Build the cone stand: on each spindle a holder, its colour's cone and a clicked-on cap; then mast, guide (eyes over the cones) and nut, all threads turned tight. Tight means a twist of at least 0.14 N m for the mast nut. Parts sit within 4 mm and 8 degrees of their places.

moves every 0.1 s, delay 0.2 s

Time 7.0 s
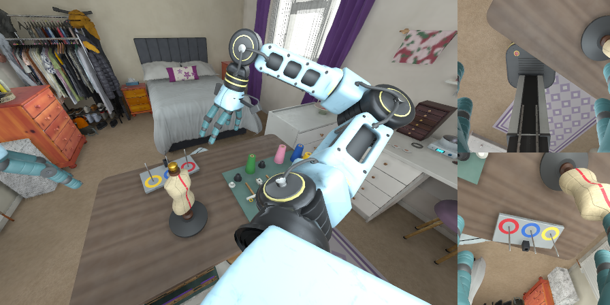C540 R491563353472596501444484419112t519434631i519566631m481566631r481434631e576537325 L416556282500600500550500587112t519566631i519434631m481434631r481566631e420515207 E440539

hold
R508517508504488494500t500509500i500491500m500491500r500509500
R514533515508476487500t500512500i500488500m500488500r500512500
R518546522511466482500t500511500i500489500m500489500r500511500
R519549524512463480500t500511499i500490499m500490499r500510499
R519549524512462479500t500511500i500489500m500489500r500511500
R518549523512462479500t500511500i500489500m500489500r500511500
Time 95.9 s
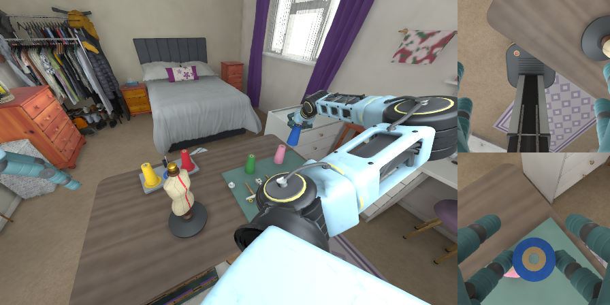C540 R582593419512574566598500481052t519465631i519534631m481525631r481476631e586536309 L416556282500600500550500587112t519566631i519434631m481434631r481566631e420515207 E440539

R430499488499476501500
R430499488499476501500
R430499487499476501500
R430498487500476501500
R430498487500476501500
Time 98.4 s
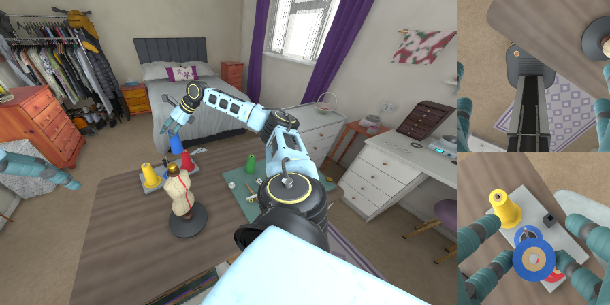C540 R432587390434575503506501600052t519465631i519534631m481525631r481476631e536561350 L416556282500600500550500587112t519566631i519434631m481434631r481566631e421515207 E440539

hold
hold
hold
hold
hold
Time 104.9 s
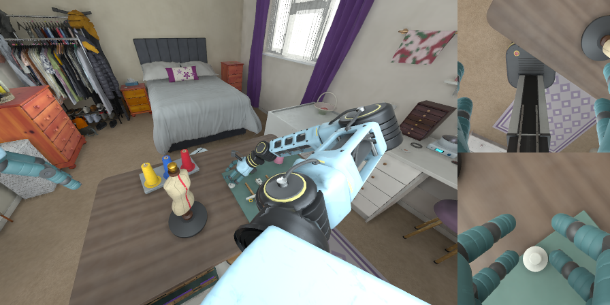C540 R500636371437576511518500598029t519478631i519523631m481522631r481478631e579546324 L416556282500600500550500587112t519566631i519434631m481434631r481566631e420515207 E440539

R503527502
R502525502
R503522502
R502519500e494511509
R503513500
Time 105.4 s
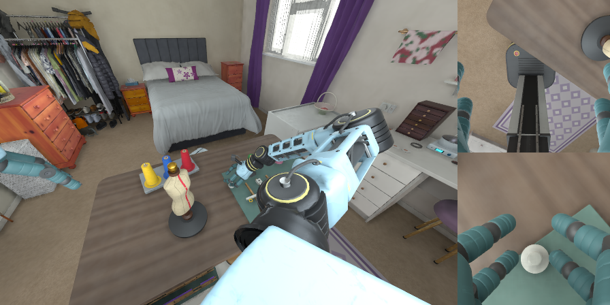C540 R499643372436576511518500598029t519478631i519523631m481522631r481478631e578550326 L416556282500600500550500587112t519566631i519434631m481434631r481566631e420515207 E440539

hold
hold
hold
hold
hold
hold
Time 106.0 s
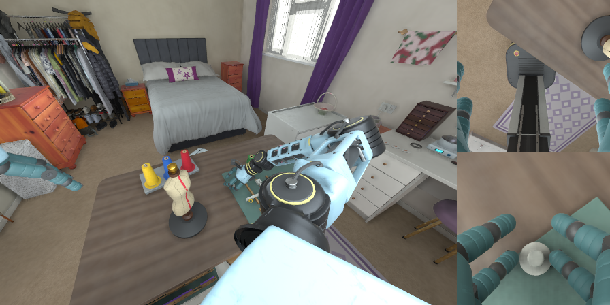C540 R500648371437576511518500598029t519478631i519523631m481522631r481478631e578554327 L416557282500600500550500587112t519566631i519434631m481434631r481566631e420515207 E440539

R503503502
hold
hold
R502502502
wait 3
Rm500489500r500510500
Rm500483495r500516495
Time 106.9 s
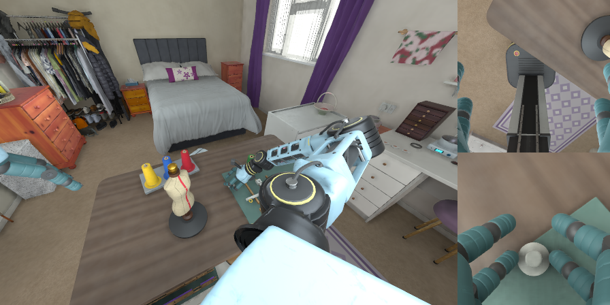C540 R499648372437577511518500598029t519478631i519523631m481522631r481478631e578555327 L416557282500600500550500587112t519566631i519434631m481434631r481566631e420515207 E440539

Rm500483494r500516495
Rm500483493r500517493
Rm500483493
hold
hold
hold
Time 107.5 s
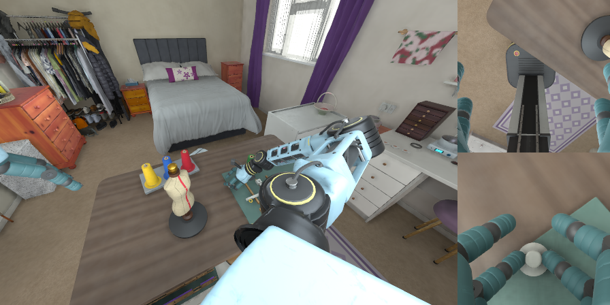C540 R499648372437577511518500598029t519478631i519523631m481515630r481485630e578555327 L416557282500600500550500587112t519566631i519434631m481434631r481566631e420515207 E440539

hold
R493484501500499500500
R482468502500497500500
R465462502500495500500
R451469502500493500500
R440476502499492501500
R437478503499492501500
R437478503499492501500
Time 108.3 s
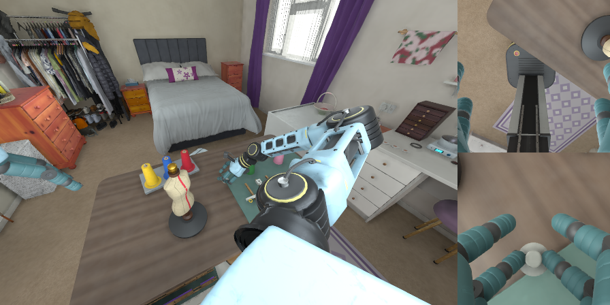C540 R490638372437577509514500599029t519478631i519523631m481515630r481485630e575549330 L416557282500600500550500587112t519566631i519434631m481434631r481566631e420515207 E440539

R437478502500492501500
R437478502500492502500
R437478502500492502500
R437477503500492501500
R437477503500492501500
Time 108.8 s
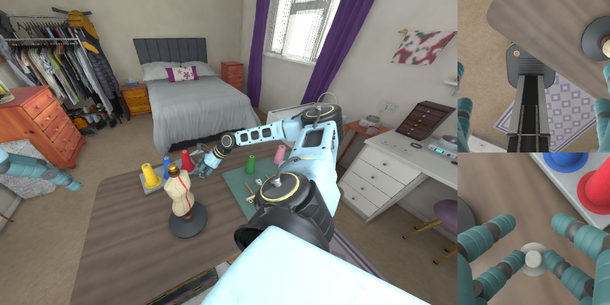C540 R462628372436577500502502600029t519478631i519523631m481515630r481485630e562553341 L416557282500600500550500587112t519566631i519434631m481434631r481566631e420515207 E440539

R437478503500492501500
R437478502500492501500
R437477502500492501500
R437477501500492501500
R437477501500492501500
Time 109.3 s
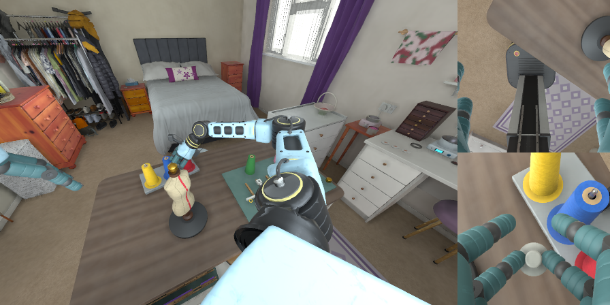C540 R435619373435576491490502599029t519478631i519523631m481515630r481485630e543565348 L416557282500600500550500587112t519566631i519434631m481434631r481566631e420515207 E440539

R438480501500492501500
R446492501500493501500
R456504500501494501500
R474509499
hold
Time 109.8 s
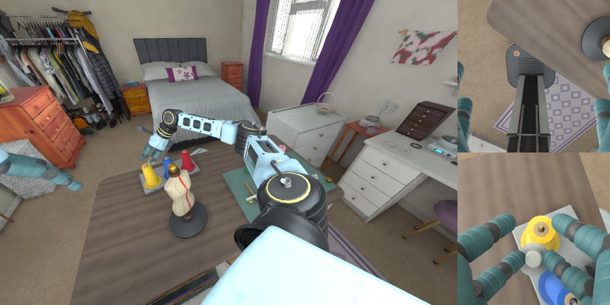C540 R409610374437575483478503597029t519478631i519523631m481515630r481485630e515570349 L416557282500600500550500587112t519566631i519434631m481434631r481566631e421515207 E440539

R500503500
hold
hold
hold
R502502499500500500500
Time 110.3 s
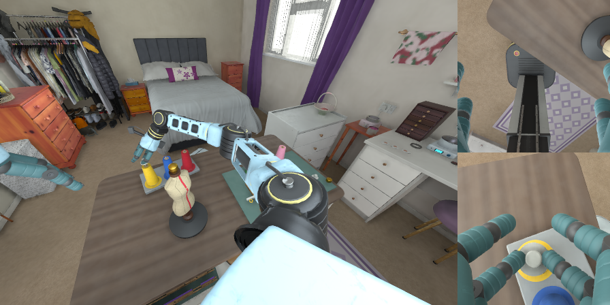C540 R401612374437575482475502597029t519478631i519523631m481515630r481485630e507571347 L416557282500600500550500587112t519566631i519434631m481434631r481566631e421515207 E440539

R502504499500500499500
R502506499
R502507500500500499500
R503508500
R503508499
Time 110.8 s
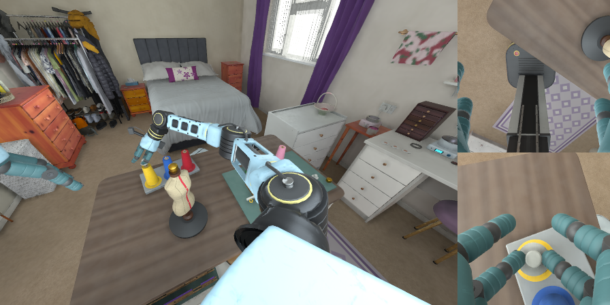C540 R401613374437576482475502597029t519478631i519523631m481515630r481485630e506571346 L416557282500600500550500587112t519566631i519434631m481434631r481566631e421515207 E440539

R503508499
R503507499
R503506499
R503504499500500500500
hold
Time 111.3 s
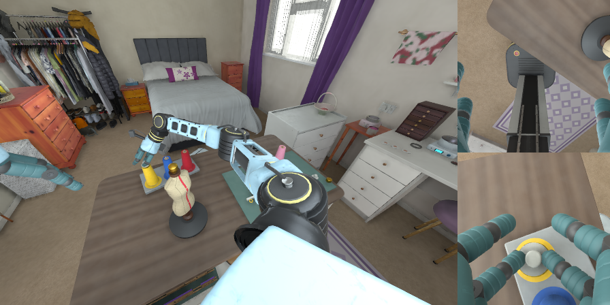C540 R401616374438576482475503597029t519478631i519523631m481514630r481485630e505572346 L416557282500600500550500587112t519566631i519434631m481434631r481566631e421515207 E440539

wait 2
R503503500
R503506500
R503508500
R503510500
R503512500
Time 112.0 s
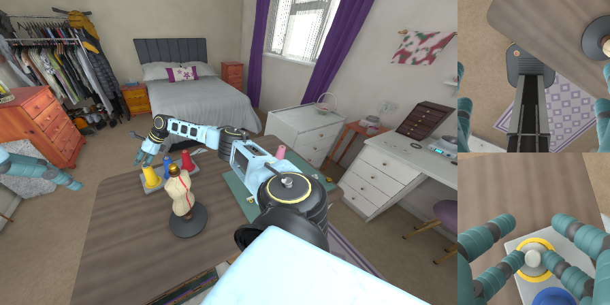C540 R401617374438576482475502597029t519478631i519523631m481514630r481485630e505572346 L416557282500600500550500587112t519566631i519434631m481434631r481566631e420515207 E440539

R503513500
R503515500
R503517500
R503519500
R503522500
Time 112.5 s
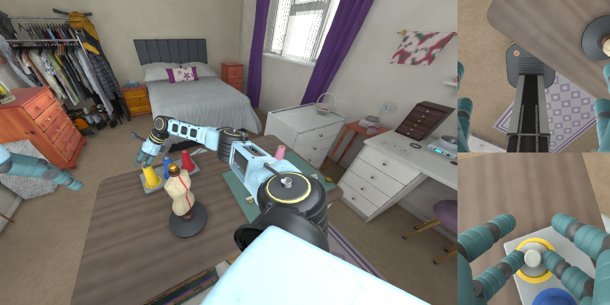C539 R401618375437576482475502597029t519478631i519523631m481514630r481485630e504573347 L416557282500600500550500587112t519566631i519434631m481434631r481566631e420515208 E440539

R503524500
R501504503500500500500 L500502504
R502503502499500499500
hold
hold
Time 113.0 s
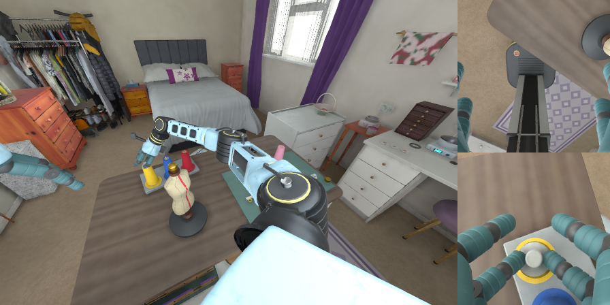C539 R400618376437576483475501597029t519478631i519523631m481515630r481485630e503574347 L416557283500600500550500587112t519566631i519434631m481434631r481566631e420515210 E440539

Rm500486494r500520492
R503504499
hold
R503502499500500500500
R503499499
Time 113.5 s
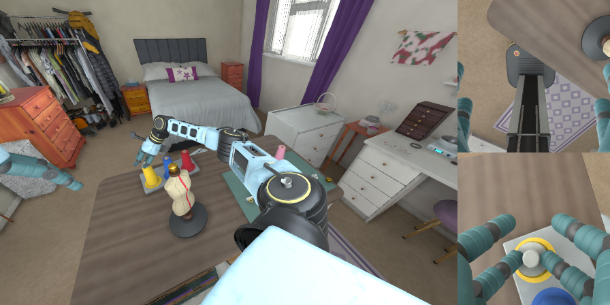C540 R401618375438576482475502597029t519478631i519523631m481513630r481483631e504573346 L416557282500600500550500587112t519566631i519434631m481434631r481566631e420515208 E440539

R503498499
hold
hold
hold
Rm500510500r500489500
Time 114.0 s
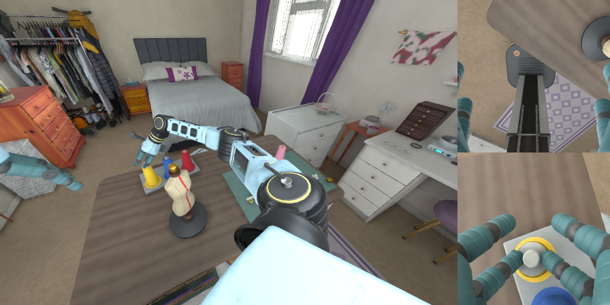C540 R401618374438577482475503597029t519478631i519523631m481513630r481483631e505573345 L416557282500600500550500587112t519566631i519434631m481434631r481566631e421515207 E440539

Rm500508498r500490499
Rm500507498r500491499
Rm500508500r500494500
Rm500505502r500499501
Rr500501501
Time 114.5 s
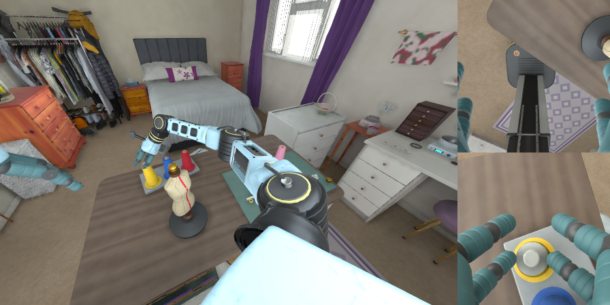C540 R401617374438576482475502597029t519478631i519523631m481520628r481475630e505573346 L416557282500600500550500587112t519566631i519434631m481434631r481566631e421515207 E440539

Rm500501502
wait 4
R503500498
hold
hold
hold
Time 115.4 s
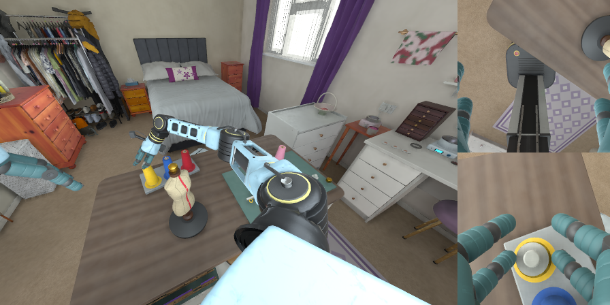C540 R401617374438576482475503597029t519478631i519523631m481525631r481476631e505573346 L416557282500600500550500587112t519566631i519434631m481434631r481566631e421515207 E440539

hold
R511485500500501500500m500498500r500502500
R522473501499504499500
R541474503499508499500
R558488504499513498500
R570501505498515497500
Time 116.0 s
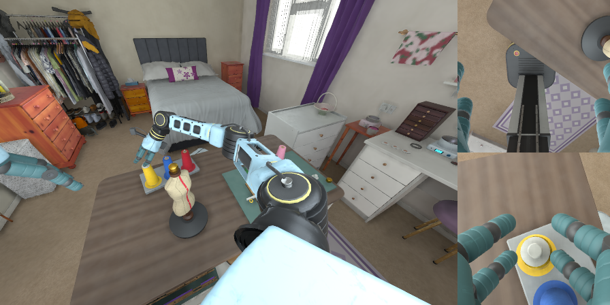C540 R405612374438577483477503597029t519478631i519523631m481523631r481477631e509571347 L416557282501600500550500587112t519566631i519434631m481434631r481566631e421515207 E440539

R574506505498516497500
R575508505497516497500
R574509505497516497500
R575509505497516497500
R575509505498516496500
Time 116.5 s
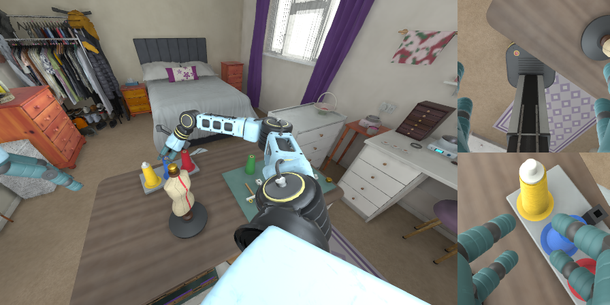C540 R432612376438579496499505600029t519478631i519523631m481523631r481477631e537567349 L416557282500600500550500587112t519566631i519434631m481434631r481566631e420515207 E440539

R575508506498516496500
R575508506498516496500
R575509506497516497500e537474476
R575509506497516497500
R575509506497516497500
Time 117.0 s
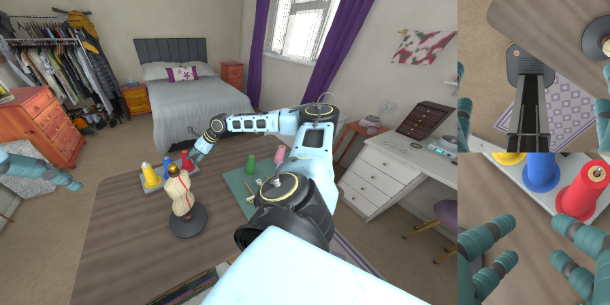C540 R462615379443582508523507597029t519478631i519523631m481523631r481477631e561552341 L416557282500600500550500587112t519566631i519434631m481434631r481566631e420515207 E440539

R575509506498515497500
R575509506498515496500
R575508507498516496500
R575508507498516496500
R575508507498516496500
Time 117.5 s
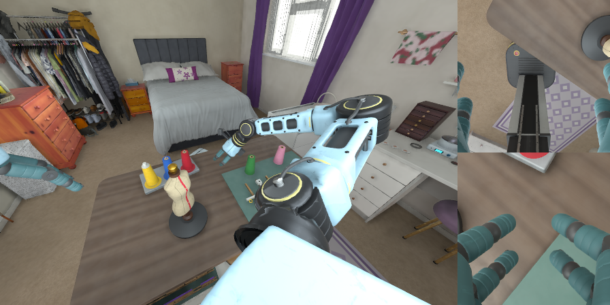C540 R492618381449584518544508589029t519478631i519523631m481523631r481477631e576542328 L416557282500600500550500587112t519566631i519434631m481434631r481566631e420515207 E440539

R575508506498516497500
R575508506498516497500
R575508506498516497500
R574508506498516496500
R574508506498516496500
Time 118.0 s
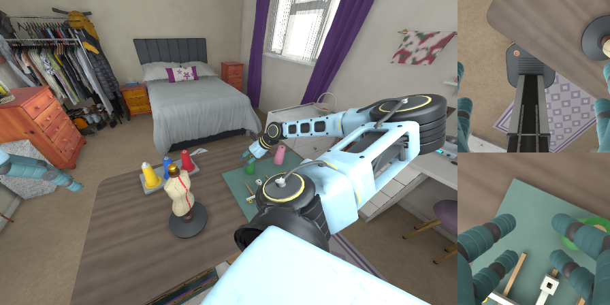C540 R522621384457587527564508576029t519478631i519523631m481523631r481477631e584537314 L416557282500600500550500587112t519566631i519434631m481434631r481566631e420515207 E440539

R574509506498516496500
R574509506498516496500
R574508506498516496500
R574508506498516496500
R574508506498516496500
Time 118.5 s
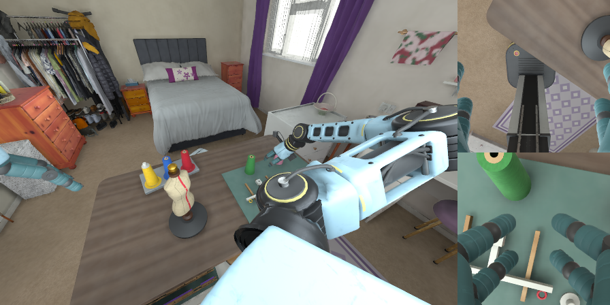C540 R552624386468589533580507559029t519478631i519523631m481523631r481477631e588538304 L416557282500600500550500587112t519566631i519434631m481434631r481566631e420515207 E440539

R574508506498516497500
R574508506498516496500
R574508506499516496500
R574509506499516496500
R571509506498518496500
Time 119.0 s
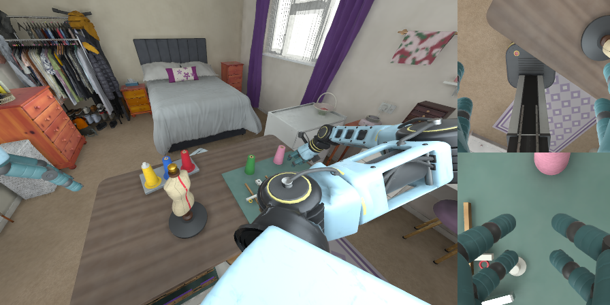C540 R582627388480591536592505540029t519478631i519523631m481523631r481477631e590542301 L416557282500600500550500587112t519566631i519434631m481434631r481566631e420515207 E440539

R565511506498518496500
R554523506499513496500
R541534505
R526532504
R513520503500501499500
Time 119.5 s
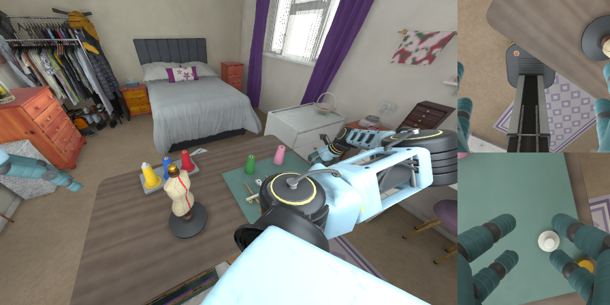C540 R609632390492593537598501518029t519478631i519523631m481523631r481477631e590549305 L415557282500600500550500587112t519566631i519434631m481434631r481566631e419515207 E440539

hold
hold
hold
hold
R503513502
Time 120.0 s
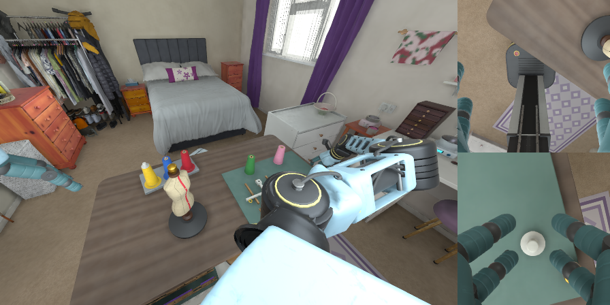C540 R613638390494593537599500517029t519478631i519523631m481523631r481477631e590556307 L415557282500600500550500587112t519566631i519434631m481434631r481566631e419515207 E440539

R502522503
R502528503
R501526503
R502522502
R502519501
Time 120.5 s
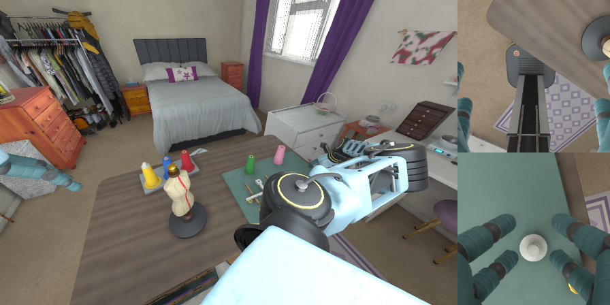C540 R613644390494593537599500517029t519478631i519523631m481523631r481477631e589559309 L415557282500600500550500587112t519566631i519434631m481434631r481566631e419515207 E440539

R503513501
hold
R503504502
hold
hold
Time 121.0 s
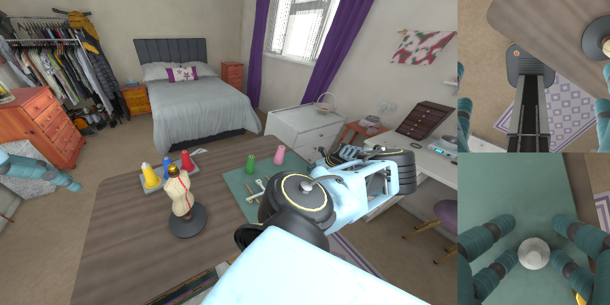C540 R613650390494593537599500517029t519478631i519523631m481523631r481477631e588564310 L415557282500600500550500587112t519566631i519434631m481434631r481566631e419515207 E440539

hold
hold
R503504503
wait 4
Rm500490501r500511500
Rm500483495r500516495
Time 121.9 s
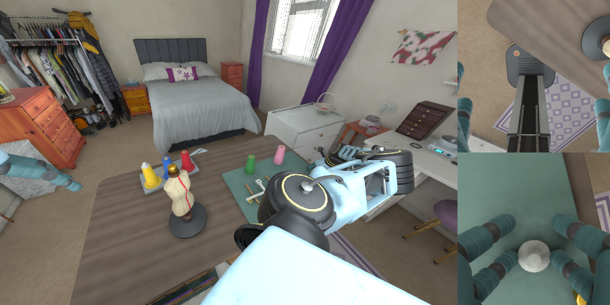C540 R612650391494593537599500517029t519478631i519523631m481523631r481477631e588564310 L415557282500600500550500587112t519566631i519434631m481434631r481566631e419515207 E440539

Rm500483494r500517494
Rm500483493r500517493
Rm500483493r500517493
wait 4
R503478501
R501455501
R492438501
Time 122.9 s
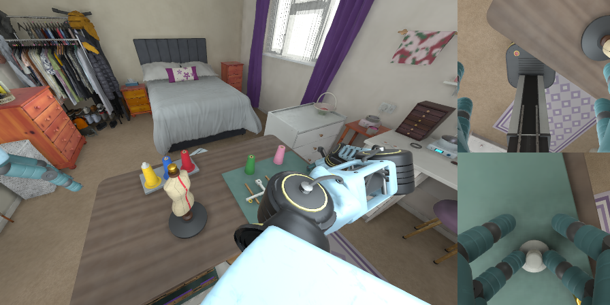C540 R612650391494593537599500517029t519478631i519523631m481516631r481485630e588564310 L415557282500600500550500587112t519566631i519434631m481434631r481566631e419515207 E440539

R479438501500499501500
R461451501500494501500e498447487
R447468502500489501500
R436483502500486501500
R431491502500486501500
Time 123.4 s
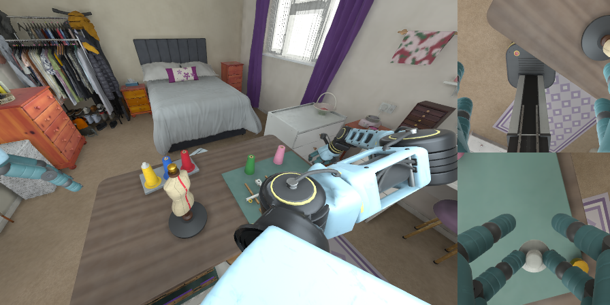C540 R607629391494593537598500518029t519478631i519523631m481516631r481485630e590547305 L415557282500600500550500587112t519566631i519434631m481434631r481566631e419515207 E440539

R429494501500487501500
R428494500500487501500
R428494499500487501500
R428495500500487501500
R428495500499488502500
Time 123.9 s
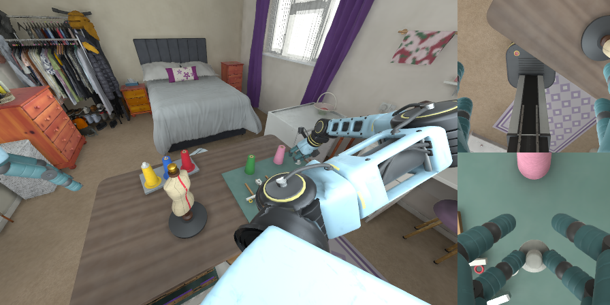C540 R578623391487593535593499536029t519478631i519523631m481516631r481485630e587535305 L416557282500600500550500587112t519566631i519434631m481434631r481566631e420515207 E440539

R428495500499488502500
R428495500500488502500
R428495500500487501500
R429495499500487501500
R429494499500487501500
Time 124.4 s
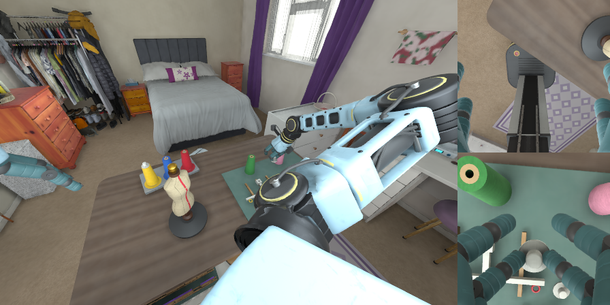C540 R548620390481593532586500552029t519478631i519523631m481516631r481485630e581529311 L416557282500600500550500587112t519566631i519434631m481434631r481566631e420515207 E440539

R429494500500487501500
R429494500500487501500
R429494500500488501500
R430494500500488501500
R430494500500488501500
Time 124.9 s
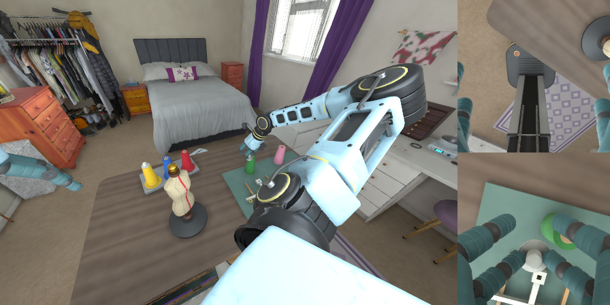C540 R517617390475593528575500567029t519478631i519523631m481516631r481485630e574528322 L416557282500600500550500587112t519566631i519434631m481434631r481566631e420515207 E440539

R430494500500488501500
R430494499500487501500
R430494499501487501500
R431494499501488501500
R431494500501488501500
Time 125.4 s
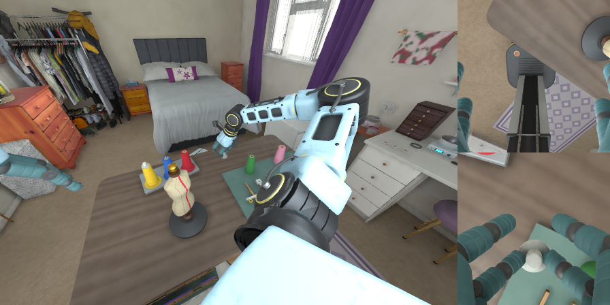C540 R486614389471593523562500579029t519478631i519523631m481516631r481485630e565537336 L416557282500600500550500587112t519566631i519434631m481434631r481566631e420515207 E440539

R431494500500489502500
R431495500500488501500
R429495498500488501500
R428494497501487501500e410538505
R427493496501487501500
